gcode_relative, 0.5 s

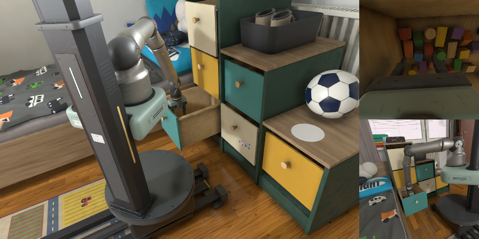R 515 77 116, 0 0 -100, 79 -61 0, 67. Base. Camera -587 -523 913, 73 40 -55, 41 -91 -12

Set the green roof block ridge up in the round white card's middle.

G91 G1 X7.9 Y10.0 Z-39.3 A7.1 B-4.3 C2.2 S38.7
